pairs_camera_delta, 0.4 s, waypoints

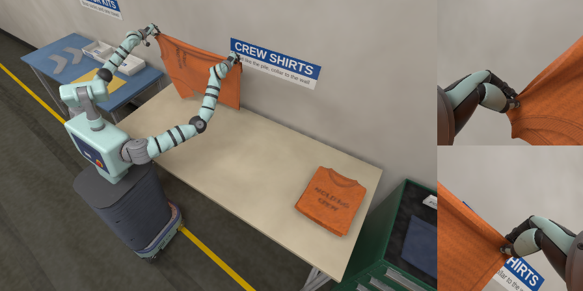R 103 -479 1413, 47 -8 88, 36 -89 -27, 0, tips 13 28 105, 18 41 105, 4 40 106. L -396 -748 1659, 47 -8 88, -36 90 27, 0, tips 12 -29 105, 18 -42 106, 2 -42 107. Base. Camera 1317, -3 -64 -77

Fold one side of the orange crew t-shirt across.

R: position x=-13 y=+27 z=+2 rotation rx=-2.5 ry=-1.1 rz=+1.1 thumb thumb_x=+4 thumb_y=+34 thumb_z=-17 index index_x=-4 index_y=-21 index_z=-12 middle middle_x=+0 middle_y=-11 middle_z=-7 | L: position x=-13 y=+27 z=+3 rotation rx=-2.1 ry=-1.0 rz=+1.1 grip=-1 thumb thumb_x=+4 thumb_y=-32 thumb_z=-17 index index_x=-3 index_y=+22 index_z=-12 middle middle_x=+2 middle_y=+13 middle_z=-8 | base forward=+0 left=+0 turn_left=+0.0
